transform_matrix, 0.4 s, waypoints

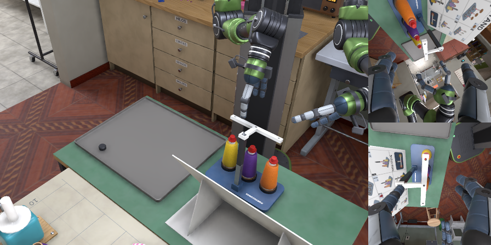R 549 -65 1129, -1 1 -100, -94 34 2, 104, tips 0 -61 145, 12 60 147, -12 60 147. L 623 88 1141, -7 -78 -62, 70 -48 53, 126, tips 0 75 145, 12 -74 147, -12 -74 147. Base. Camera 1470 -107 1787, -76 -14 -63, -18 98 0
right matrix: -0.343 -0.939 -0.013 0.549 -0.939 0.343 0.015 -0.065 -0.009 0.017 -1.000 1.129; gripper: 0.104; thumb: 0.000 -0.061 0.145; index: 0.012 0.060 0.147; middle: -0.012 0.060 0.147
left matrix: 0.711 0.700 -0.071 0.623 0.395 -0.480 -0.783 0.088 -0.582 0.528 -0.618 1.141; gripper: 0.126; thumb: 0.000 0.075 0.145; index: 0.012 -0.074 0.147; middle: -0.012 -0.074 0.147
base: 0.000 0.000 0.000

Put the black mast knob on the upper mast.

right matrix: -0.343 -0.939 -0.015 0.552 -0.939 0.343 0.014 -0.064 -0.008 0.019 -1.000 1.127; index: 0.012 0.061 0.147
left matrix: 0.709 0.702 -0.072 0.626 0.395 -0.479 -0.784 0.088 -0.584 0.527 -0.617 1.140
base: -0.046 -0.081 0.134
